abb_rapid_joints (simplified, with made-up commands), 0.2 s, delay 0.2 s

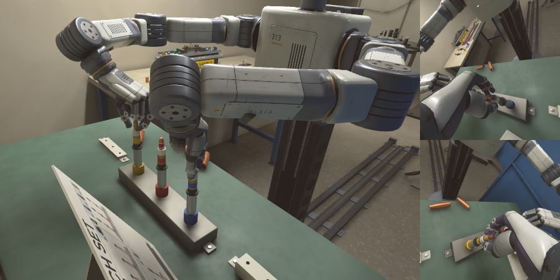R joints 89 22 -87 57 125 -98 -97, 581 -105 185, 0 1 -100, -71 71 1, 15, tips 15 31 124, 23 61 125, 6 62 125, -10 40 66, -21 39 59. L joints 90 24 -89 58 126 -100 -102, 577 127 181, 0 -1 -100, 75 66 -1, 23, tips 15 -28 124, 24 -66 125, 6 -66 125, -10 -40 66, -21 -39 60. Torso joints 689. Base. Camera 879 489 502, -60 -64 -48, -75 66 7
T_ROB_R: MoveAbsJ [89.5,22.4,-86.8,57.2,125.2,-97.8,-96.9], v10, fine, tool0;
T_ROB_R: g_MoveTo 14.9;
T_ROB_R: Set_thumb [14.8,31.5,124.2];
T_ROB_R: Set_index [23.3,61.2,125.3];
T_ROB_R: Set_middle [6.2,61.7,125.0];
T_ROB_R: Set_ring [-10.2,40.0,65.8];
T_ROB_R: Set_little [-21.3,39.5,59.4];
T_ROB_L: MoveAbsJ [90.1,24.3,-88.9,57.8,126.2,-99.5,-101.9], v10, fine, tool0;
T_ROB_L: g_MoveTo 22.6;
T_ROB_L: Set_thumb [15.0,-28.2,124.4];
T_ROB_L: Set_index [23.9,-65.9,125.0];
T_ROB_L: Set_middle [6.0,-65.7,125.1];
T_ROB_L: Set_ring [-9.7,-39.9,65.8];
T_ROB_L: Set_little [-21.1,-38.7,59.8];
Set_torso [689.1];
Set_base [0.0,0.0,0.0];

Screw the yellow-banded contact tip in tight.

T_ROB_R: MoveAbsJ [89.6,22.5,-87.0,57.4,125.1,-97.7,-96.6], v10, fine, tool0;
T_ROB_R: g_MoveTo 7.8;
T_ROB_R: Set_thumb [14.8,35.5,124.2];
T_ROB_R: Set_index [23.4,56.7,125.3];
T_ROB_R: Set_middle [6.2,57.6,124.9];
T_ROB_R: Set_ring [-10.3,39.9,65.7];
T_ROB_R: Set_little [-21.4,39.5,58.8];
T_ROB_L: g_MoveTo 22.8;
T_ROB_L: Set_thumb [14.9,-28.3,124.4];
T_ROB_L: Set_index [23.9,-65.8,125.0];
T_ROB_L: Set_middle [6.7,-65.2,125.4];
T_ROB_L: Set_ring [-9.8,-39.9,65.7];
T_ROB_L: Set_little [-20.8,-38.6,59.9];
Set_base [-0.1,0.0,0.0];
